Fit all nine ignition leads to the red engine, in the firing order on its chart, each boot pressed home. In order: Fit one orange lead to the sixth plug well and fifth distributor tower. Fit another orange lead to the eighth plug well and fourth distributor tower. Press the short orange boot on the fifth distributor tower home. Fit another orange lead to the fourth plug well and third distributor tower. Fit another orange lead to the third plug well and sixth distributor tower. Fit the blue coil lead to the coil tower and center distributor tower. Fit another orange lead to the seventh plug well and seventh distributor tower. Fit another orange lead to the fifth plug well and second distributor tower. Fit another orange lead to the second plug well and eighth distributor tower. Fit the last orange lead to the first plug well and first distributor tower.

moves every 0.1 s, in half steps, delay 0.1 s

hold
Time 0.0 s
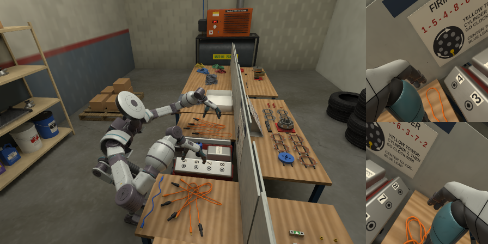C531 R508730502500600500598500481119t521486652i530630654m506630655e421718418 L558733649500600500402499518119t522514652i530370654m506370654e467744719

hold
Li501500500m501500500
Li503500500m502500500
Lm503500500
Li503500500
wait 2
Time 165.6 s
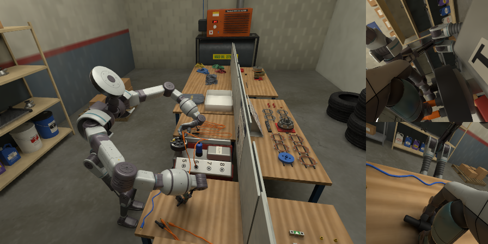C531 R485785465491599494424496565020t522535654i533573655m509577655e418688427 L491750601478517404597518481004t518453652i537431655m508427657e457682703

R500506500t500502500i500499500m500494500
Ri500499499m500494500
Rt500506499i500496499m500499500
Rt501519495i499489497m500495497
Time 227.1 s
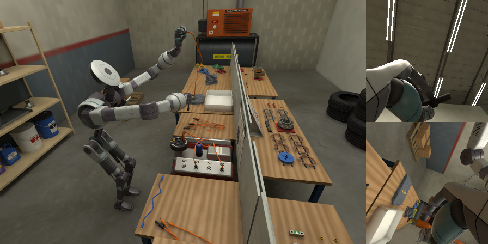C531 R519698684569530566430503572012t521540653i534573655m509572654e437654540 L502554675554474420514597478012t521460653i535426655m508428654e411661772

Ri500501500m500498500
Rt501507498i499497499m500499499
Rt501514496i499493498m500497498
Rt501518495i498491497m499495497
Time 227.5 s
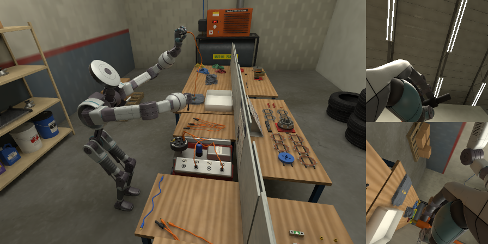C531 R519698684569530566430503572010t521541653i534572655m509571654e437654540 L502554675554474420514597478012t521460653i535426655m508428654e411661772

Rm499494497
hold
Ri499491497
hold
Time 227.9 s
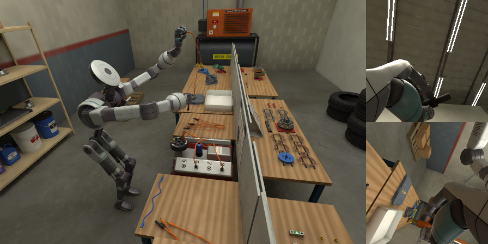C531 R519698684569530566430503572008t521542653i533572655m508570654e437654540 L502554675554474420514597478012t521460653i535426655m508428654e411661772

Rm500494497
hold
hold
hold
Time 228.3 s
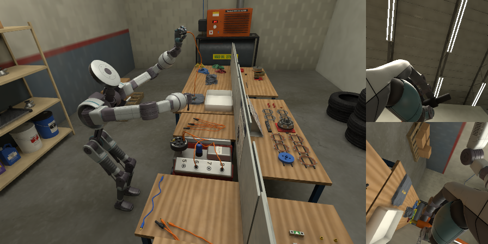C531 R519698684569530566430503572008t521542653i534571655m509570654e437654540 L502554675554474420514597478012t521460653i535426655m508428654e411661772

hold
R500498498
hold
hold
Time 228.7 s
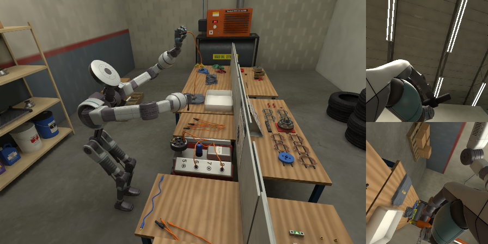C531 R519697684569530566430503572008t521542653i534571655m509570654e437654540 L502554675554474420514597478012t521460653i535426655m508428654e411661772

hold
Rt503523492i498488496m499490496 L514526504512502498500e488484506
Rt504528489i497485494m499488494 L530554509522506497500t504467487i496518493m500515493e478476511
Rm499487494 L542576513530508495500e478468509
R500502502t504529489i497485494 L548590514536510495500t504468488i496517494
